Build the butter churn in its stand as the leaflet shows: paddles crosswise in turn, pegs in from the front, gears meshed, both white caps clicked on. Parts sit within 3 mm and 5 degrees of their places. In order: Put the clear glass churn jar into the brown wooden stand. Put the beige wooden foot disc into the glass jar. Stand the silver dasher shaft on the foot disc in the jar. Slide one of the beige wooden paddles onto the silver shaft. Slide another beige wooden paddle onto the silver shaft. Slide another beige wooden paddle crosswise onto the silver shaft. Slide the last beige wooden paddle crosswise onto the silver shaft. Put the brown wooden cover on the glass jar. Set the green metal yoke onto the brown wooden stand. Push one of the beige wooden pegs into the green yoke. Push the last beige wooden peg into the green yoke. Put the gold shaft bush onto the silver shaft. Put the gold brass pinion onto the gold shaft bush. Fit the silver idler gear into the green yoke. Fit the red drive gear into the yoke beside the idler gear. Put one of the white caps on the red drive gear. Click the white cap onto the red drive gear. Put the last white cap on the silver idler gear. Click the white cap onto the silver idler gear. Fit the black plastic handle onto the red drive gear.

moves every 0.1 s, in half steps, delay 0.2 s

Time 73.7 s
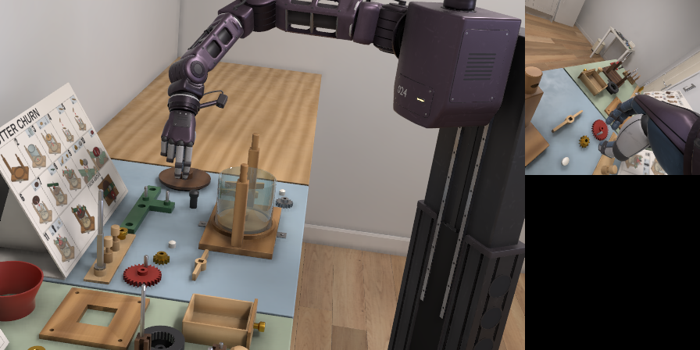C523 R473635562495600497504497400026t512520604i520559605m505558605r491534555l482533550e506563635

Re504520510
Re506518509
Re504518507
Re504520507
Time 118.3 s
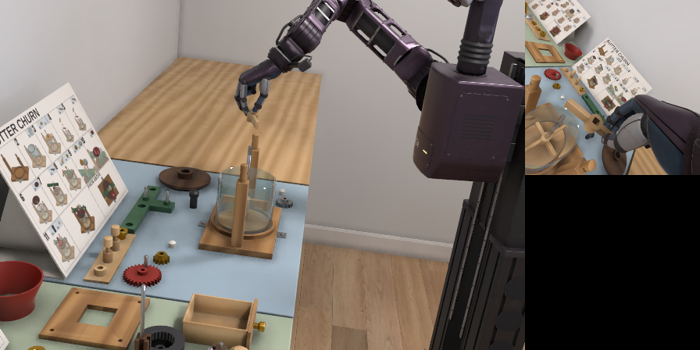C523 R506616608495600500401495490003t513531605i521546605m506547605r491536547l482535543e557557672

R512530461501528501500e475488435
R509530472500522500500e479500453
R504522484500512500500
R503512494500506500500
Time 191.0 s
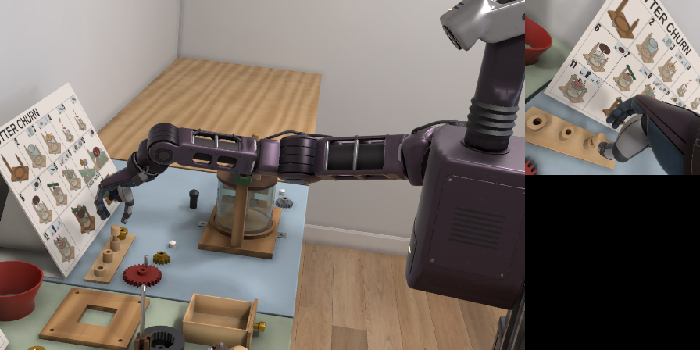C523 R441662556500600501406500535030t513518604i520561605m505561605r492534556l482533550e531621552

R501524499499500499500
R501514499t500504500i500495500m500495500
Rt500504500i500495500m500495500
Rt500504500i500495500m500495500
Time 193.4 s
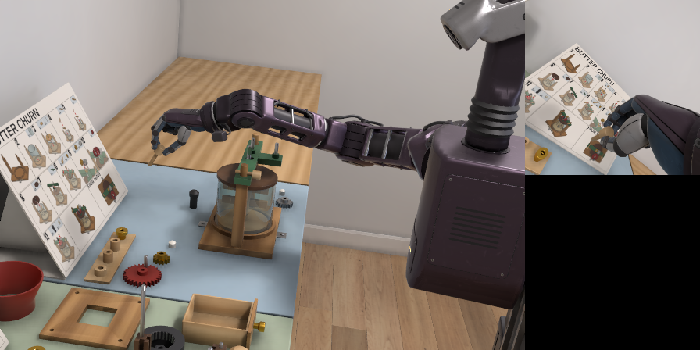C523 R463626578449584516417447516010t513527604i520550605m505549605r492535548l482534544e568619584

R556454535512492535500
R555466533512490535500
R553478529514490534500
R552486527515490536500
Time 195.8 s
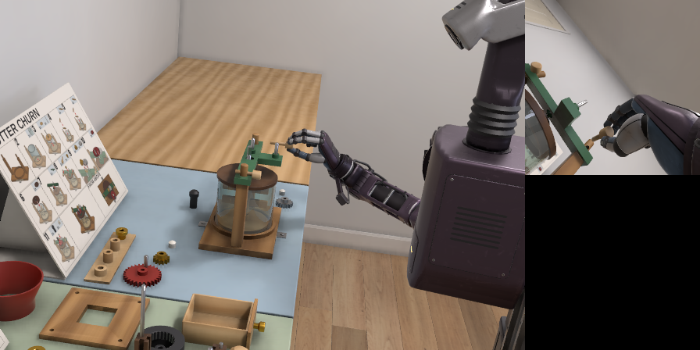C523 R532636615401500511497403475010t513527604i520550605m505549605r492535548l482534544e613653564

R486500500
hold
hold
R499500499
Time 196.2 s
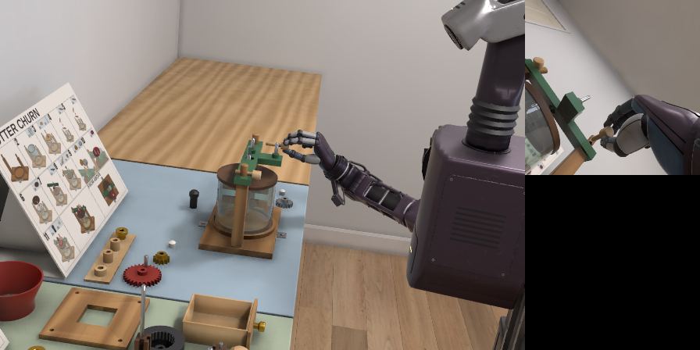C523 R529636615401500511497403475010t513527604i520550605m505549605r492535548l482534544e611653565

hold
R499498499
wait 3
R499500499t502514495i498490496m500495498r500501499l500501499
R497500500501502501500
R496498501
R494498503
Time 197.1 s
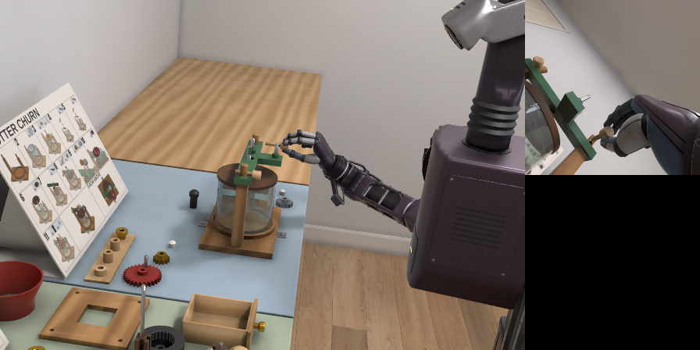C523 R529636615401500512497403475010t513527604i520550605m505549605r492535547l482535543e611653565

R493500501
R490500501
R489498500
R489498500
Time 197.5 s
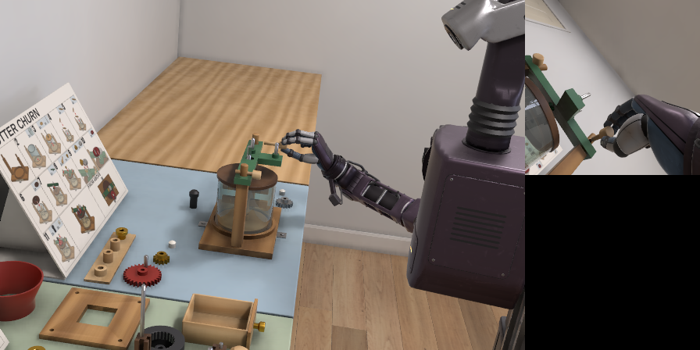C523 R528636616401499512497403475010t513527604i520550605m505549605r492536547l482535543e609653566

R487498498
R487500498
R487500498500502500500
R489500500
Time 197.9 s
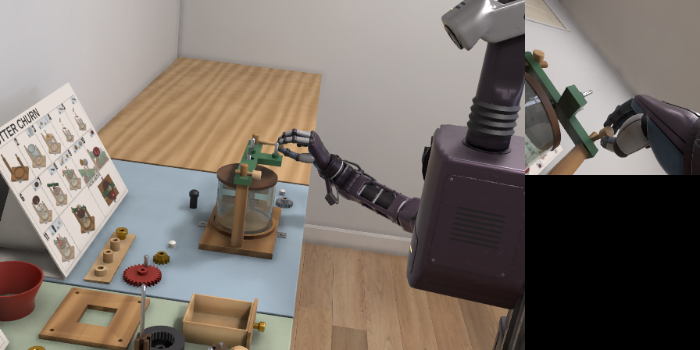C523 R525636616401499512497403474010t513527604i520550605m505549605r492536547l482535543e607653566

R489498500
R489498500
R487498498
R487500498
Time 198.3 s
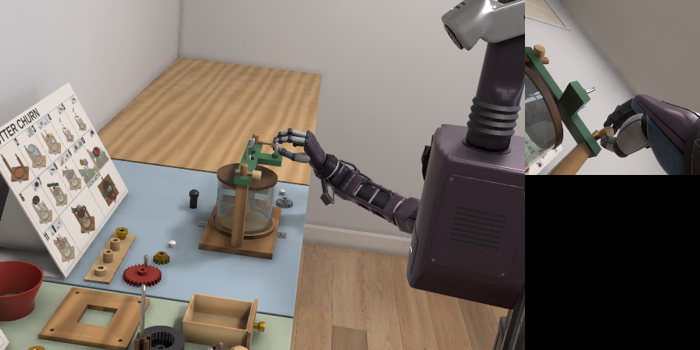C523 R523636617401499513497403475010t513527604i520550605m505549605r492536547l482535543e605653567

R487498498
R489498500
R489500500
R487500498
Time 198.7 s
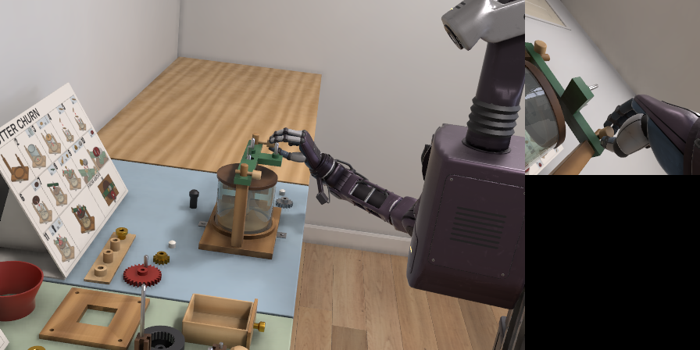C523 R520636617401499513497403475010t513527604i520550605m505549605r492536547l482535543e603653567

R490498498
hold
hold
hold
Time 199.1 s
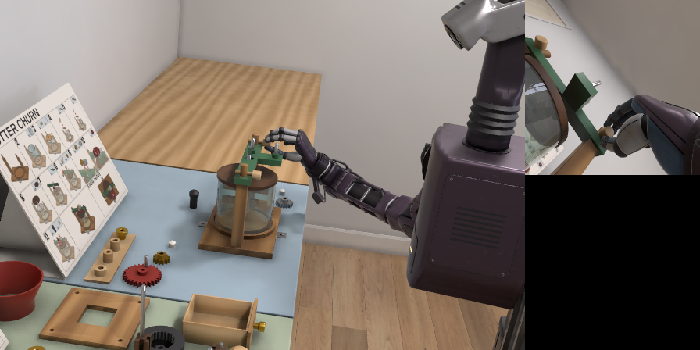C523 R518636617401499513497403475010t513527604i520550605m505549605r492536547l482535543e602653568

Rt501507498i499495498m500497499
Rt500501500i500499500m500499500
Rt500498500i500502500m500502500
Rt500496500i500504500m500504500
Rt500493500i500508500m500511500r500500501l500500501
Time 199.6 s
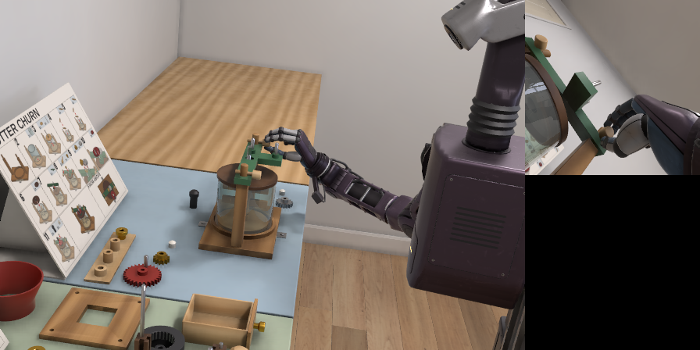C523 R518636617401499513497403475012t512526604i520551605m505549606r492536547l482535543e602653568

Rt500493500i500508500m500510500r500497503l500498504
Rt500497500i500505500m500506500r500498505l500499503
Rr500499503l501498504
R504498496t500495500i500505500m500505500r500500502l500500503
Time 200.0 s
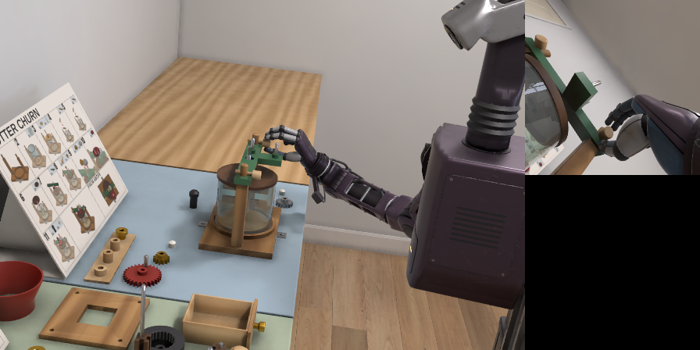C523 R518636617401499513497403475027t512519604i520559605m505559605r492534549l482534545e602653568

R514498495r500500502
R525494500l500500501
R532484507r500500502l500500501
R527468522r500500503l501499502
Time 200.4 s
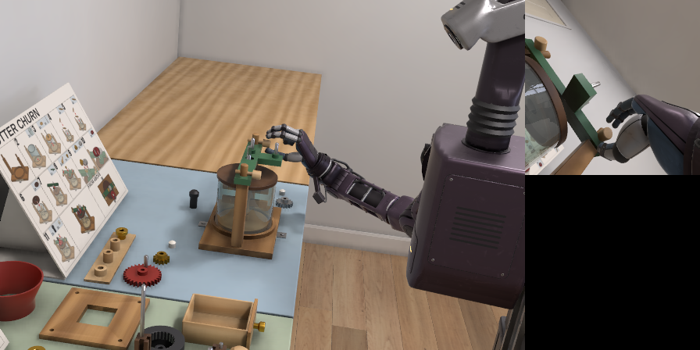C523 R520636617401500513497403475036t512515604i520564605m505564605r492534552l482534548e604653567

R514448537r500500502l500500501
R499432554l501499501
R488422565
R478422561499502499500
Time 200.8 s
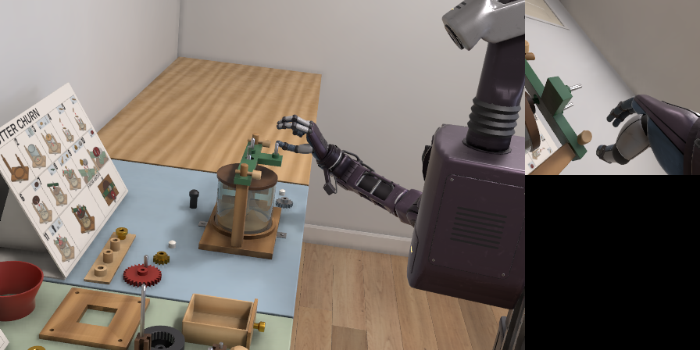C523 R525628623401499513497403475038t512514604i520564605m505565605r492533555l482533550e605647573

R467430546496504493500
R453442524492508489500
R438456496487512481500
R424470474483516477500
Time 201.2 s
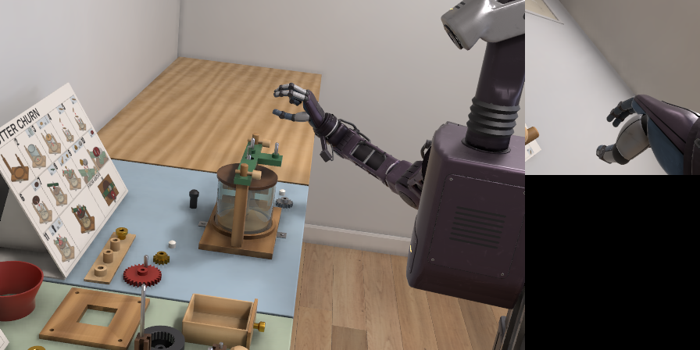C523 R520613635401503514494403477038t512514604i520564605m505565605r492533555l483532550e599636582

R416478462480518474500
R413482457479518473500
R410482454479518473500
R410484454480518474500
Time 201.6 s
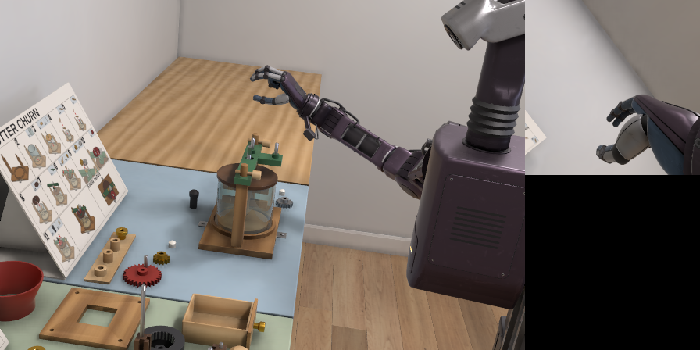C523 R504607631405521523476403490038t512514604i520564605m505565605r492533555l483532550e600632584

R414484455480518474500
R417488455480518474500
R423498455480518474500
R427510454482518473500e438454508
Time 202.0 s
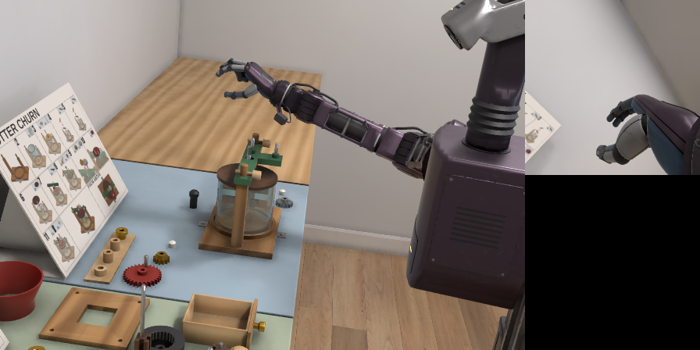C523 R485604623414542530459409508038t512514604i520564605m505565605r492533555l483532550e593618589

R428526447481518471500e428486495
R429542438479516470500e420504486
R431552436481516471500e417514478
R436556437481518471500e415516471
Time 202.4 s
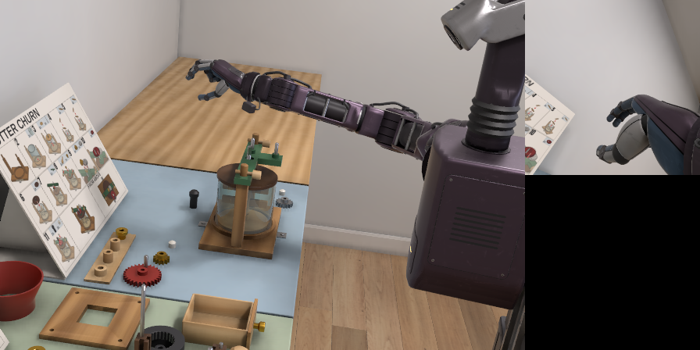C523 R471609614428561533445421527038t512514604i520564605m505565605r492533555l483532550e579613589

R438558437479518473500e408514464
R440560439479518473500e410512457
R444562437480518474500e413510451
R450564437482516476500
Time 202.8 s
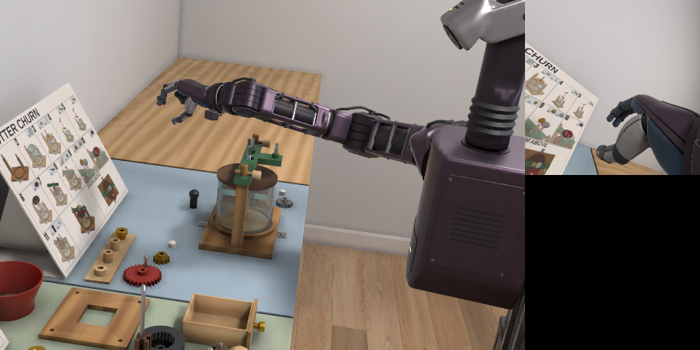C523 R458622602446579530435439545038t512514604i520564605m505565605r492533555l483532550e560616582

R460572436482516476500
R470578435482516476500
R477582433483516477500e445510447
R480584436485514479500e450508446
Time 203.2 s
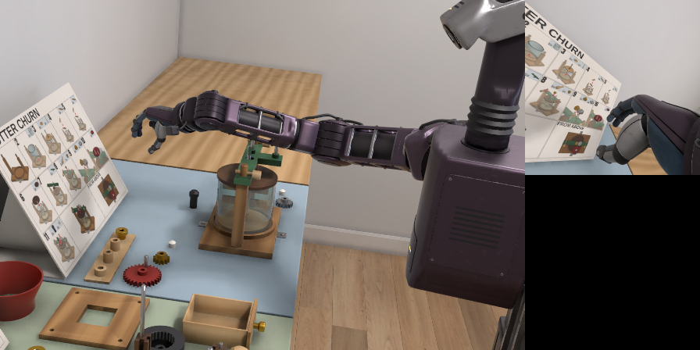C523 R448637589465591524432458561038t512514604i520564605m505565605r492533555l483532550e545619570

R481584438485514479500
R482582439485514479500
R485572448487512481500
R491560459490508487500
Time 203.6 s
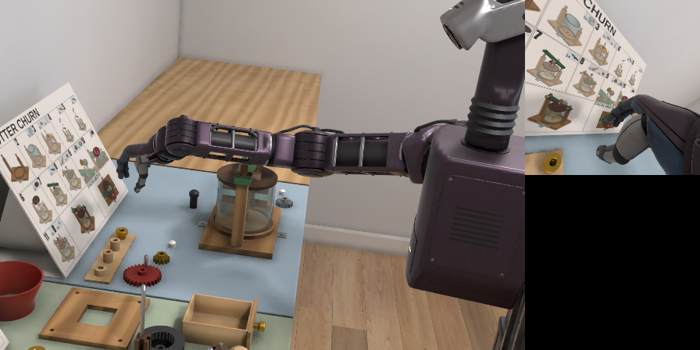C523 R444655575483597515434477572038t512514604i520564605m505565605r492533555l483532550e534621557

R496540476493506493500
R499524487
hold
hold
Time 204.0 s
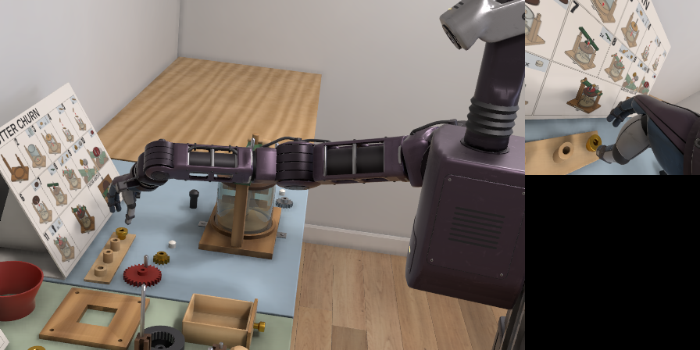C523 R442667568492599509437488577038t512514604i520564605m505565605r492533555l483532550e529622548

hold
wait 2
R503510500
R503520500501500499500
R504528499
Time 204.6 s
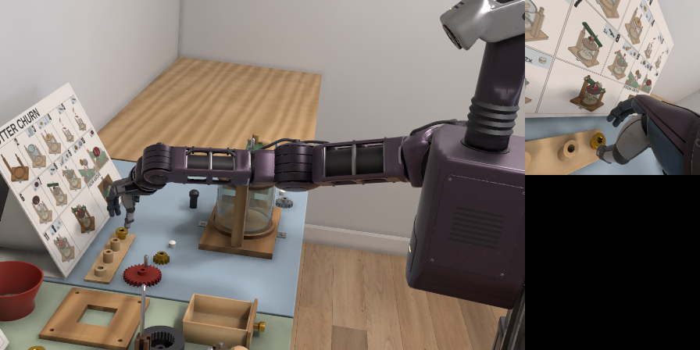C523 R442668568492599509437488577038t512514604i520564605m505565605r492533555l483532550e529623548

R504528499t500505500i499495500m500495500
R503522497
R501514499501500501500t500505500i500495500m500495500
Rt500504500i500495500m500494500
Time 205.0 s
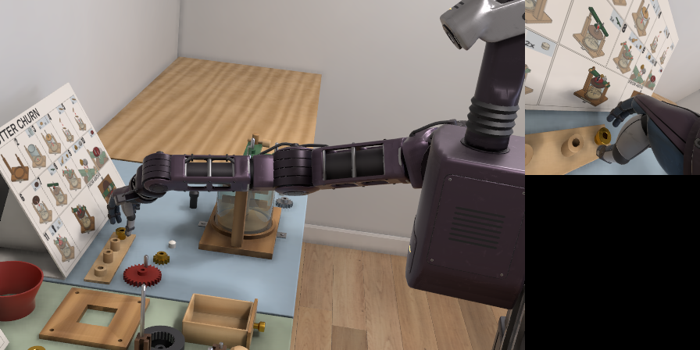C523 R443674569493599510437488577034t512516604i520562605m505562606r492533555l483532550e529624546

Rt500504500i500495500m500494500
Rt500504500i500495500m500494500
Rt500504500i500494500m500494500
Rt500501500i500498500m500499500
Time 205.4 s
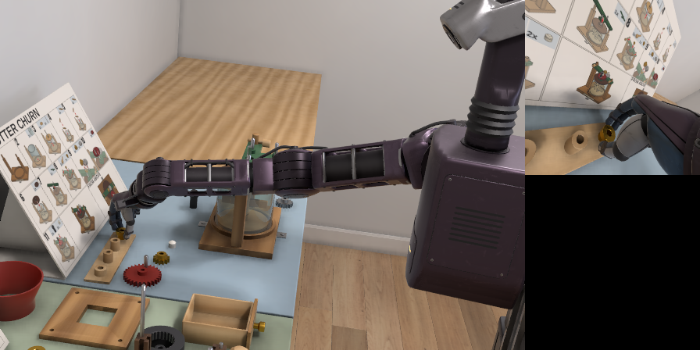C523 R442675569492599510437487577022t512521604i520556606m505556606r492533555l483532550e529625545

Rt501506499i499497499m500497498l500500499
Rt501513497i499495498m500495497r500500498l500500498
R503494497t502516495i499493497m500492496
R506486500r500500497l501500498
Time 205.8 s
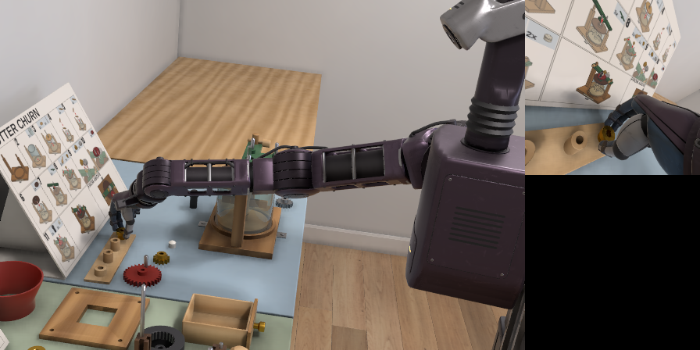C523 R442675569492599510437487577020t513521605i520554606m505554606r492533555l482532550e529625545

R513476504t501516495i499492498m499492497l501500498
R521468507r500500498
R527468510499500499500r500500498l500500498
R527476510
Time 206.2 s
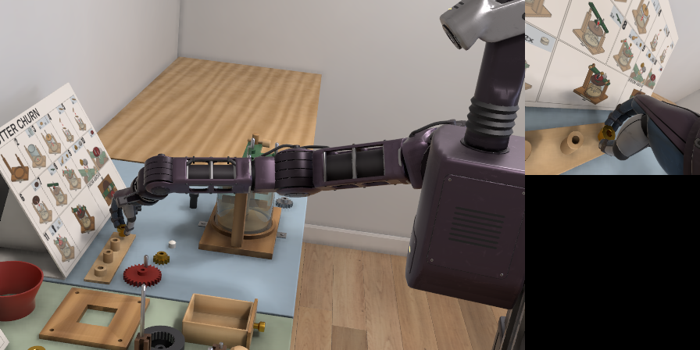C523 R444672569492599510437487577018t513522604i520554605m505554605r492533552l483533547e532625550

R520484506r500500498l500500498
R510492502
Rr500501498l500501498
hold
